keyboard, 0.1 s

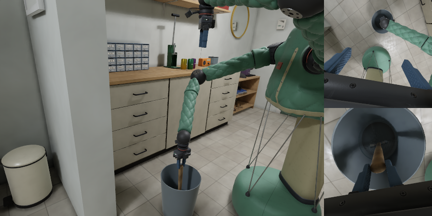R 156 756 1017, 0 100 0, 82 0 57, 32. L 200 3 963, 0 100 0, 8 0 100, 110. Camera 1132, 1 33 94, 100 -4 0

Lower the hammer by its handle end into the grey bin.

R> a1 f15 x31
